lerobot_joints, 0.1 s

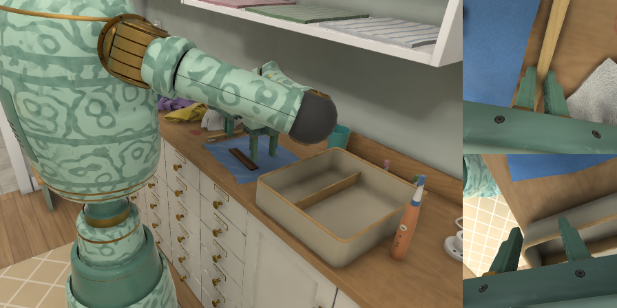R joints 72 54 -84 122 -142 105 -46, 377 -221 121, 1 -1 -100, 99 -14 1, 48. L joints 53 17 -61 75 84 -111 82, 498 110 16, 0 0 -100, 3 100 0, 12. Torso joints 389. Base. Camera -200 -851 600, 52 70 -49, 81 -58 3
{"right_j1.pos": 72.0, "right_j2.pos": 53.6, "right_j3.pos": -84.3, "right_j4.pos": 122.1, "right_j5.pos": -141.8, "right_j6.pos": 104.7, "right_j7.pos": -46.3, "right_grip.pos": 44, "left_j1.pos": 52.5, "left_j2.pos": 16.7, "left_j3.pos": -60.9, "left_j4.pos": 74.7, "left_j5.pos": 83.9, "left_j6.pos": -110.9, "left_j7.pos": 81.5, "left_grip.pos": 11, "t1.pos": 388.7, "forward.pos": 0.0, "left.pos": 0.0, "turn_left.pos": 0.0}

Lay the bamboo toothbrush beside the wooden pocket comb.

{"right_j1.pos": 72.0, "right_j2.pos": 53.6, "right_j3.pos": -84.3, "right_j4.pos": 122.1, "right_j5.pos": -141.8, "right_j6.pos": 104.7, "right_j7.pos": -46.3, "right_grip.pos": 44, "left_j1.pos": 53.8, "left_j2.pos": 17.1, "left_j3.pos": -60.9, "left_j4.pos": 77.1, "left_j5.pos": 86.8, "left_j6.pos": -114.1, "left_j7.pos": 84.7, "left_grip.pos": 8, "t1.pos": 388.8, "forward.pos": 0.0, "left.pos": 0.1, "turn_left.pos": 0.0}
